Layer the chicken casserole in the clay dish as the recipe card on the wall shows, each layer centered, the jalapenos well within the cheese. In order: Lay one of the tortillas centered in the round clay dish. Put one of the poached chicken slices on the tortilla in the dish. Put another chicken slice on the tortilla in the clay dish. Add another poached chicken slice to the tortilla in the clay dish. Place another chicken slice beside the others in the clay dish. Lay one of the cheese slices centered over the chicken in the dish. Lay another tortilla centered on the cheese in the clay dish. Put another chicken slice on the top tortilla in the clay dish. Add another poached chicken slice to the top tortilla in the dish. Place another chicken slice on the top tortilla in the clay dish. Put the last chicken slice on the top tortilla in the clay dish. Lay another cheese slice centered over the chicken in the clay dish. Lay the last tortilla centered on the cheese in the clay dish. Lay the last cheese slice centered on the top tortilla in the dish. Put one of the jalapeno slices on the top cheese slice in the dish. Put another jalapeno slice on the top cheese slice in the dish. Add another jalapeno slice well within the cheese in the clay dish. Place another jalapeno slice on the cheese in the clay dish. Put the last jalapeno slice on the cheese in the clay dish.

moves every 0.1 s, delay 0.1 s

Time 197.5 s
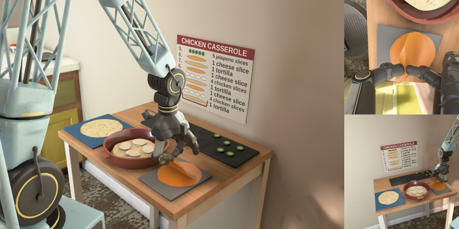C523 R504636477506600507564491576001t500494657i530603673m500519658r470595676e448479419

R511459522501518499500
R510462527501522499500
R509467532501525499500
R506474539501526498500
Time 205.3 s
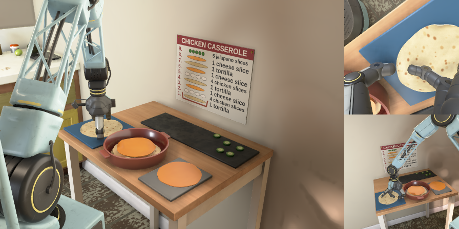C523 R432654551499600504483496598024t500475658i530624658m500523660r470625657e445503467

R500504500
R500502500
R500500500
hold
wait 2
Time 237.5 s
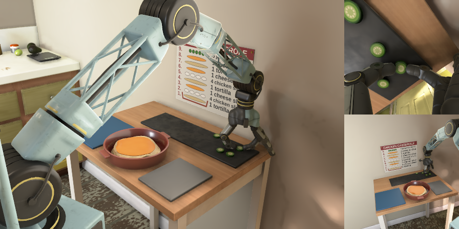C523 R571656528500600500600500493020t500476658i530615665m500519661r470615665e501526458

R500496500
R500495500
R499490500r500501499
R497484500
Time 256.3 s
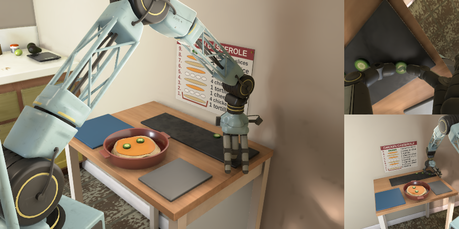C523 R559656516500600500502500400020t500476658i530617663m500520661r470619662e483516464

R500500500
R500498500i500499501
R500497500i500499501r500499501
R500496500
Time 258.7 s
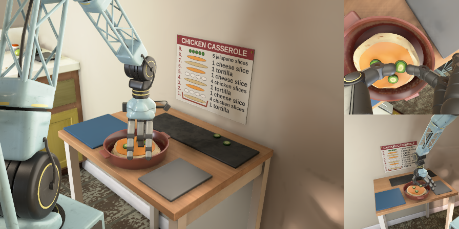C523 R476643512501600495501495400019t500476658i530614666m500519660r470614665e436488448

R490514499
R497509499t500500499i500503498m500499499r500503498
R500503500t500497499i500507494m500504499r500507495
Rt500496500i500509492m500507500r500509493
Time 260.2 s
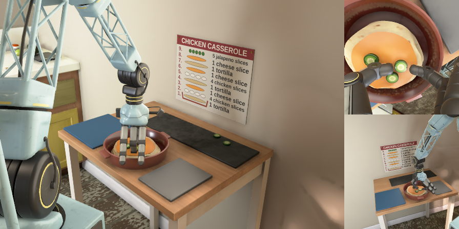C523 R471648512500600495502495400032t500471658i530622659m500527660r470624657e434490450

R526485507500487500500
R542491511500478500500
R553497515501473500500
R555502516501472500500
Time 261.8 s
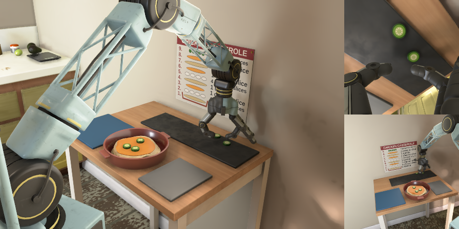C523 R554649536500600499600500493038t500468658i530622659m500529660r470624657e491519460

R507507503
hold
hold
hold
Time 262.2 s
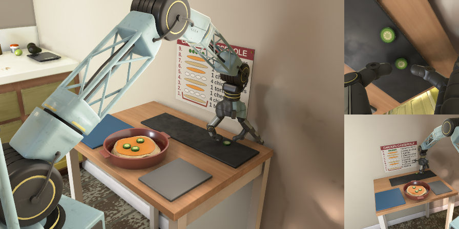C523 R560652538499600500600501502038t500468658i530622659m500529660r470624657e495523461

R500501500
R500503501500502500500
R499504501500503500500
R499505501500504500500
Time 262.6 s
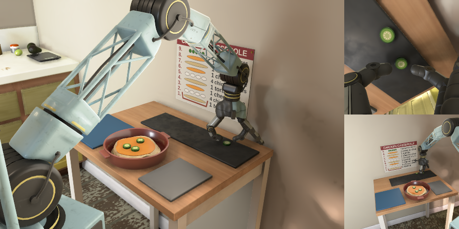C523 R560652538500600500600500500038t500468658i530622659m500529660r470624657e495524461

R499505501500504500500
R500505501500503500500
R500505501
R499504500
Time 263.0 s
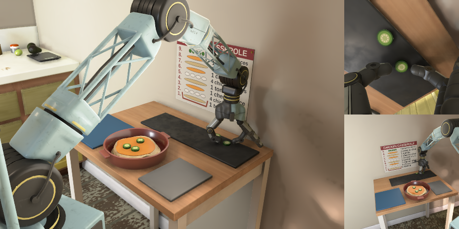C523 R559655538500600500600500495038t500468658i530622659m500529660r470624657e495525463

R499503500
R500502500
R500503500
R500503500
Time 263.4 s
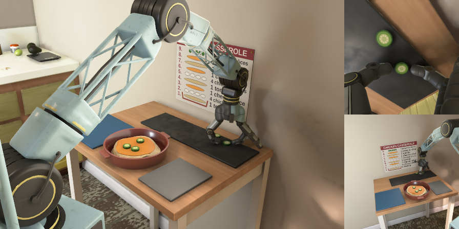C523 R559656538500600500600500495037t500468658i530622659m500529660r470624657e495525463

R500500500
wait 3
Rm500501501
hold
hold
R500500500
R500499500t500503500i500503497m500499501
Rt500506500m500495500
hold
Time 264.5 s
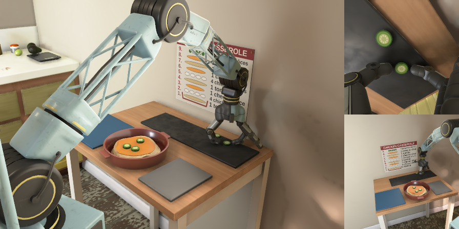C523 R559656538500600500600500495036t500469658i530622660m500529660r470624657e495525463

Rt500504500i500503497m500495500
Rt500503500m500495500
Rm500495500
Rt500503500m500495500
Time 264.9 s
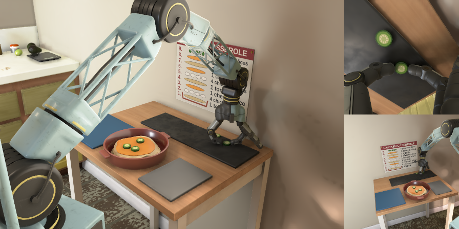C523 R559656538500600500600500495025t500474658i530621660m500522660r470624657e495525463

Rt500504500m500495500
Rm500494499
Rt500505499m500494499
Rt500501499m500497499
Rt500502498i500502499m500496498r500496503
Ri500500499r500494505
Ri500499501r500493505
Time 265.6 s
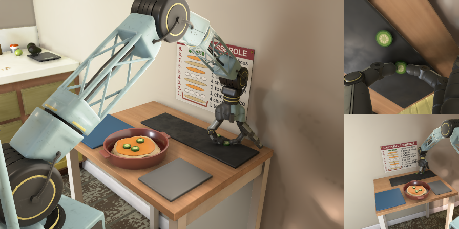C523 R559656538500600500600500495020t500476659i530621660m500519661r470623658e495525463

Ri500496503r500495504
Ri500494504r500496503
Ri500497502
Ri500498502
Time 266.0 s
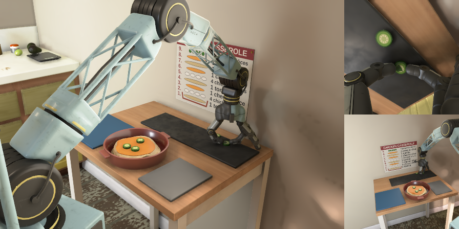C523 R559656538500600500600500495020t500476658i530616664m500519660r470616664e495525463

Ri500499501r500498501
R499500500
R499499500
R500497500i500499500
R500495500r500499501
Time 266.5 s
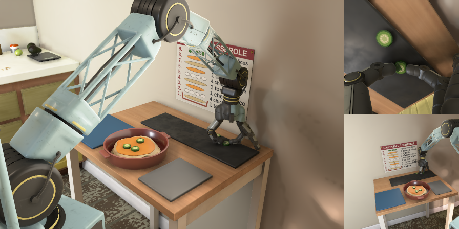C523 R559655538500600500600500495020t500476658i530614665m500519660r470615664e495525463

R500493500
R498488500
R495482499
R482476495
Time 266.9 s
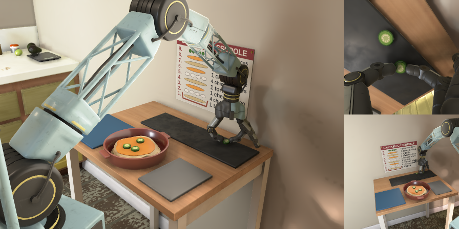C523 R559652538500600500600500495020t500476658i530614665m500519660r470614665e494523462

R467474492500500499500
R454480489
R447490488499501499500
R446497487
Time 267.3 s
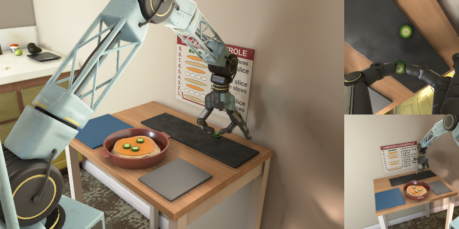C523 R546642535501600501600499495019t500476658i530614665m500519660r470614665e484511457

R445498487499500499500
R444499487
R444499487
R445499487500501500500
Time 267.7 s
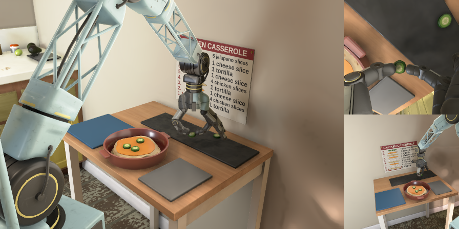C523 R522641529503600500600497494019t500476658i530614665m500519660r470614665e470500453

R445498487500501499500
R444498487499500499500
R445500487
R452506488499500500500
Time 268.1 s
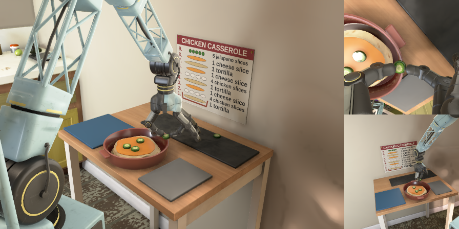C523 R497641524505600500600495493019t500476658i530614665m500519660r470614665e456492448

R461511490e487496498
R475515495e495501503
R489515497500500500500e500504507
R497510500t500500499i500503498m500500499r500503499
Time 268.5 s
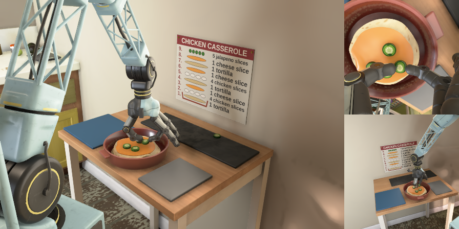C523 R480645520505600500600495493019t500476658i530614665m500519660r470614665e449490446

Rt500498500i500507496m500504500r500507495
Rt500496500i500508494m500507500r500509493
Rt500496500i500508494m500507500r500507494
hold
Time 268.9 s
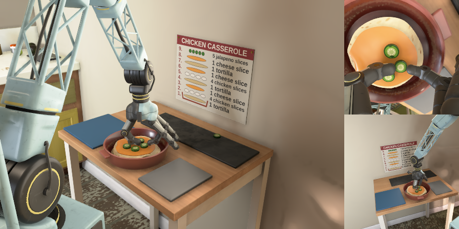C523 R479648520505600500600495493024t500474658i530620661m500522660r470620661e449491448

hold
hold
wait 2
R503492501500501500500t500497500m500502500
R509485504m500503500
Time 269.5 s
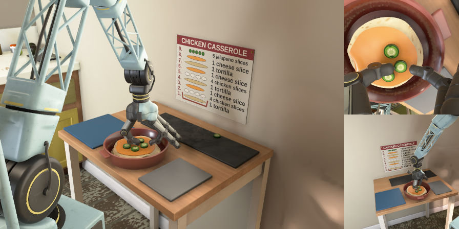C523 R479647520505600500600495493031t500472658i530625657m500526660r470624657e449491448

R526485511500503501500
R542491519500506501500
R552499524500507501500
R552503525500507501500
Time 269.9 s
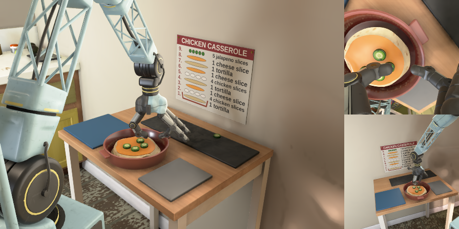C523 R490642524505600500599495488036t500469657i530625657m500529660r470624657e453492448

R553505524500507501500
R554506524501507501500
R554505524501508501500
R553505525501508501500
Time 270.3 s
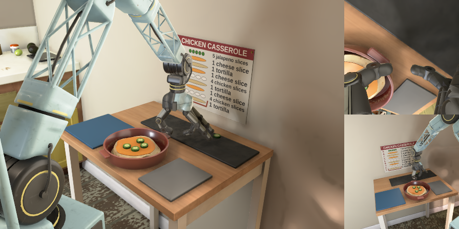C523 R513644535502600499597498477037t500469657i530625657m500529660r470624657e465502458

R553505525501507500500
R553506524501507500500e531532517
R552508523501507500500
R548510522501506500500
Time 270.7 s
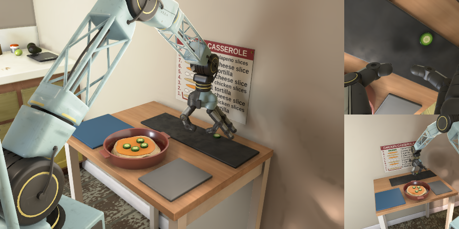C523 R536646546500600499594499466037t500469657i530625657m500529660r470624657e478516467

R534512517501504500500
R519512509501503500500
R508507503
hold
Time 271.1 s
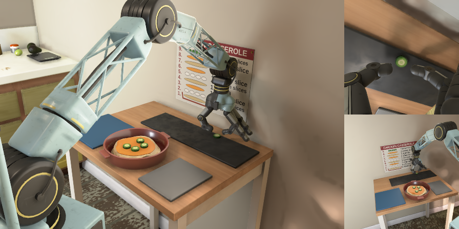C523 R552651553499600499592500460037t500469657i530625657m500529660r470625657e488529473

R499500500501500499500
hold
hold
hold
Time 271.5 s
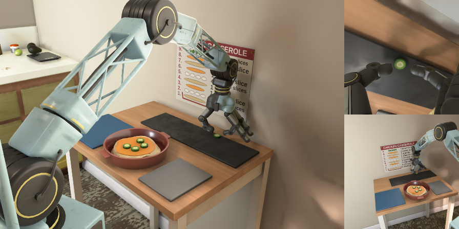C523 R553652553500600500591500459037t500469657i530625657m500529660r470625657e488529473

R499502500
R498505501
R498506501
R499505501
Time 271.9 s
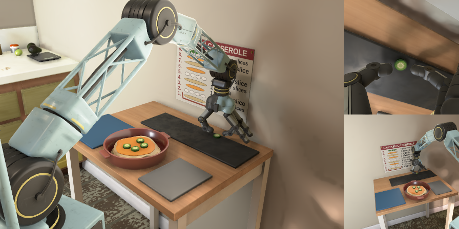C523 R552653553500600500591500459037t500469657i530625657m500529660r470625657e488529473

R499505501
R500505500
R500504500
R500502500
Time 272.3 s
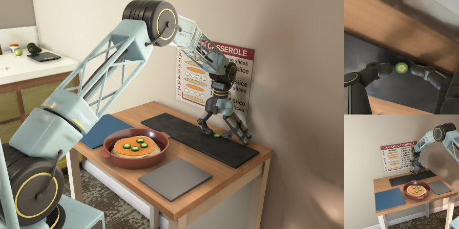C523 R552656554500600500591500459037t500469657i530625657m500529660r470625657e488531474

R500502500
R500502500
R500503500
R500503500
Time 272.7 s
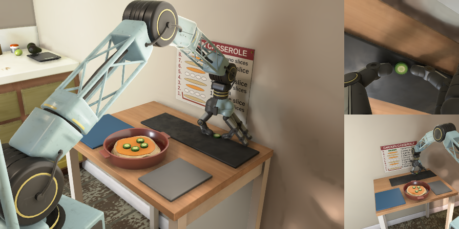C523 R552656554500600500591500459036t500469657i530625657m500529659r470625657e488531474

R500500500m500501501
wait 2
Rm500501501
R500500500
Rm500501502
hold
R500500500
R500500500t500503500m500498500
Rt500505500m500495500
hold
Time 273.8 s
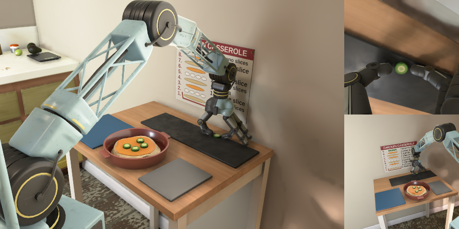C523 R552656554500600500591500459036t500469657i530625657m500529660r470625657e488531474

Rt500504500m500495500
Rm500495500
Rt500502500m500495500
Rt500503500m500495500
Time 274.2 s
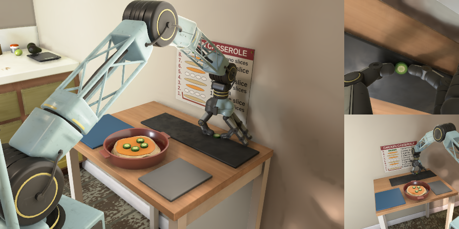C523 R552656554500600500591500459026t500474658i530625657m500523660r470625657e488531474

Rt500504500m500495500
Rt500504500m500494500
Rt500505499m500494499
Rt500501499i500499501m500496498r500499501
Rt500502499i500497503m500496498r500496504
Ri500496504r500495504
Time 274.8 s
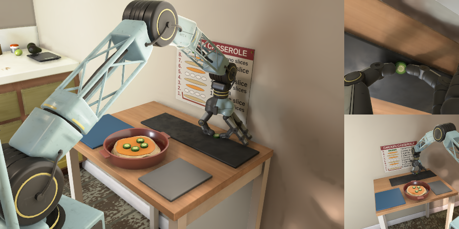C523 R552656554500600500591500459020t500476658i530625657m500519661r470624657e488531474

Ri500496504
hold
R499501500
Ri500499501r500501499
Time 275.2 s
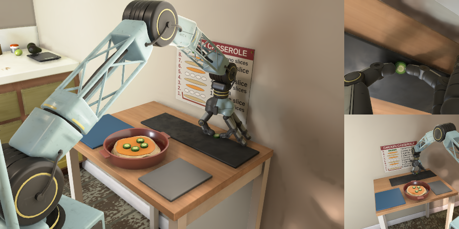C523 R552656554500600500591500459020t500476658i530620661m500519661r470618663e488531474

hold
Rr500501499
R499500500
R499498500
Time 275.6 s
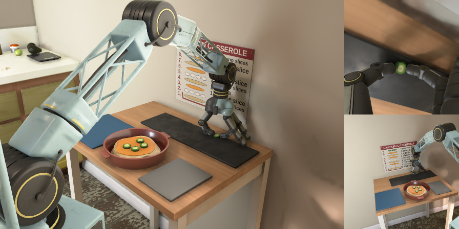C523 R552656554501600500591499460020t500476658i530619662m500519661r470618663e488531474

R499497500r500501499
R500495500
R500492500
R499486499
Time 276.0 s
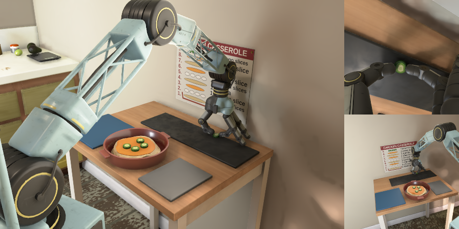C523 R552654554500600500591500459020t500476658i530619662m500519661r470615665e488530474

R491480497
R478475493500501500500
R464476489499502500500
R454484486499503499500
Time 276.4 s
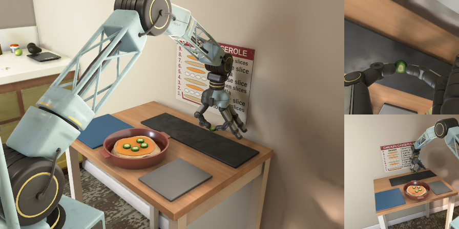C523 R545645552500600500591500458020t500476658i530619662m500518661r470615665e484523471

R449493485499503499500
R447497484499503500500
R447499483499503500500
R447499483499503499500
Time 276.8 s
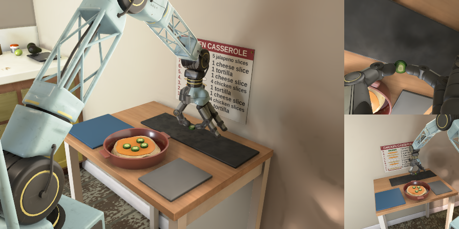C523 R523642545502600500589498454020t500476658i530619662m500518661r470615665e470509465

R447499484499503499500
R447499484499503500500
R448499484499503500500
R447498484499503500500
